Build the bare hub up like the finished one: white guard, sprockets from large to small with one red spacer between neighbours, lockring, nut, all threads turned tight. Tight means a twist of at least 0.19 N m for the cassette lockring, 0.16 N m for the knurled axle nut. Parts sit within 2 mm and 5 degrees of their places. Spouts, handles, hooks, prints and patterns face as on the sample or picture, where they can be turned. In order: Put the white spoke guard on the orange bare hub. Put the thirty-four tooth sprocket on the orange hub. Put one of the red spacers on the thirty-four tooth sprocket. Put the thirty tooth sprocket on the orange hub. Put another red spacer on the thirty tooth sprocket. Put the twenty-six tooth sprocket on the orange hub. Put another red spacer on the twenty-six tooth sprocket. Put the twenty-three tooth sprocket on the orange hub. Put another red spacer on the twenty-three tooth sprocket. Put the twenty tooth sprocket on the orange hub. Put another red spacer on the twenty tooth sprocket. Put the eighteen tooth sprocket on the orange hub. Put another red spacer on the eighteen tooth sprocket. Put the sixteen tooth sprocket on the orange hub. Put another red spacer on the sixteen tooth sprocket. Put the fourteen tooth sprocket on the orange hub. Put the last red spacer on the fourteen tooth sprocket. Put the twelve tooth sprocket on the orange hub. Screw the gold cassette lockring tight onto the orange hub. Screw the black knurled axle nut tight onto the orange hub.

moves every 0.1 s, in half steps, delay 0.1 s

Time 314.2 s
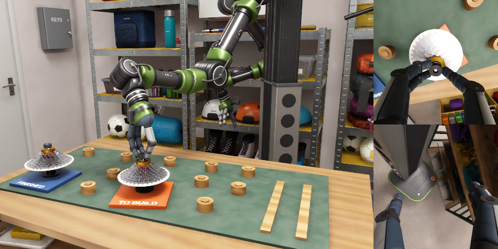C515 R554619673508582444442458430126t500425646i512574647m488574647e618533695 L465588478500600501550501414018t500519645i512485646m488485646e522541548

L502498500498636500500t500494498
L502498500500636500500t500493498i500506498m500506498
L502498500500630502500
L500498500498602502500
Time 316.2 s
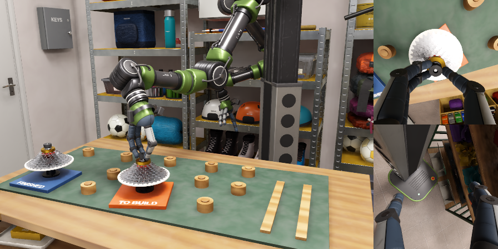C515 R553619673508582444442458430126t500425646i512574647m488574647e618533695 L465588478500600501551501414018t500520645i512485646m488485646e522541548

L502496502498636500500t500494498i500504499m500504499
L502496502498636502500i500505498m500505498
L502496500500632502500
L502496500497604504500t500492498i500506498m500506498
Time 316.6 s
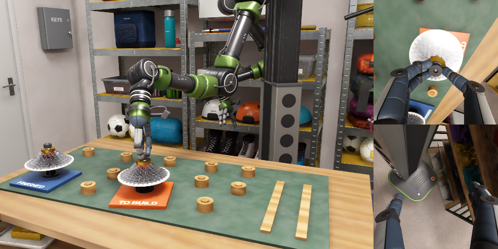C515 R553619673508582444442458430126t500425646i512574647m488574647e618533695 L465588478501600501472501404018t500520645i512485646m488485646e531547553

L502496500497560504500t500494499i500505499m500504499
L502496500500488502500t500498500i500502500m500502500
L502496502500424502500t500501500i500499500m500499500
L502498502500384500500t500503500i500498500m500498500
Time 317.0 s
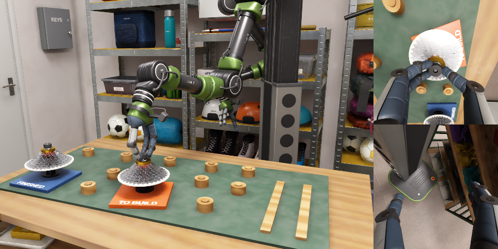C515 R554619673508582444442458430126t500425646i512574647m488574647e618533695 L466588478500600501465501406018t500520645i512485647m488484647e532547553

L500498502498368500500
L500496500498364500500
L500496500498364500500
L502496500500364500500t500499500i500497500m500498500
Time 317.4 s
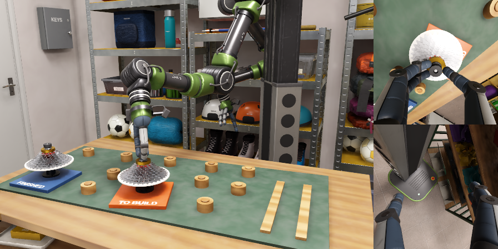C515 R553619673508582444442458430126t500425646i512574647m488574647e618533695 L465588478499600500544501410023t500522645i512483647m488482647e523542549

L502496502500370500500t500496500i500501500m500502500
L504496503498398498500t500495500
L504496501498440498500t500498500
L502498502500512500500t500498499i500502499m500502499
